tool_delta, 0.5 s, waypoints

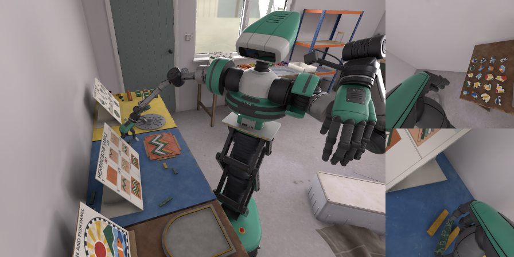R -418 802 1070, -6 100 6, -72 0 -70, 48, tips 15 4 124, 15 89 125, 6 45 63, -10 42 56, -22 42 51. L 331 274 374, 0 100 0, 42 0 91, 96, tips 15 12 123, 21 -106 124, 4 -106 125, -13 -107 122, -28 -104 102. Base. Camera 837, 2 55 84, 100 -3 0

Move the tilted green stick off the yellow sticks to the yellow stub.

R554479465500520446485t501511500i501489500m500500500r499501499l500500500 L500500500
